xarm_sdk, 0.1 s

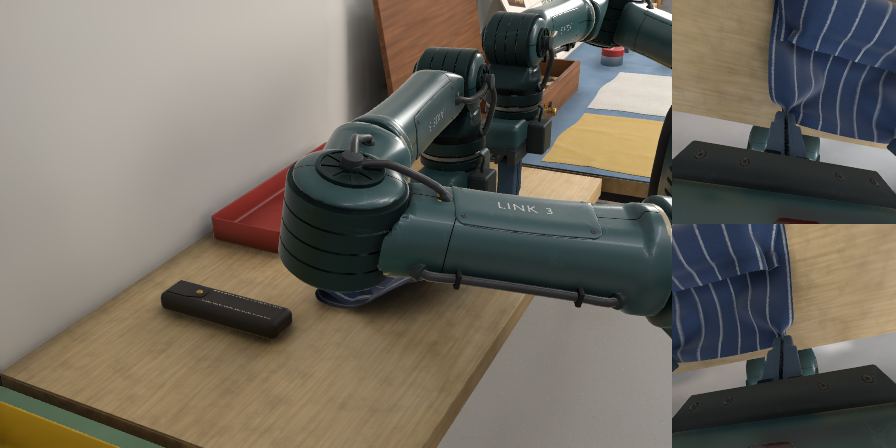R 343 -98 67, -1 1 -100, 0 -100 -1, 2. L 349 79 66, -3 0 -100, -1 -100 0, 2. Base. Camera 48 859 513, 45 -78 -43, -88 -48 -4
right.set_servo_cartesian([343.4, -97.6, 66.9, -179.5, 0.8, -0.1])
right.set_gripper_position(15)
left.set_servo_cartesian([349.2, 78.9, 66.5, 180.0, 1.6, -0.6])
left.set_gripper_position(19)
base.move(0.0, 0.0, 0.0)

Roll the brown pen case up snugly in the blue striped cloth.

right.set_servo_cartesian([375.0, -98.4, 97.3, -179.3, 2.3, -0.1])
right.set_gripper_position(9)
left.set_servo_cartesian([380.7, 78.8, 97.2, 180.1, 3.2, -0.6])
left.set_gripper_position(0)
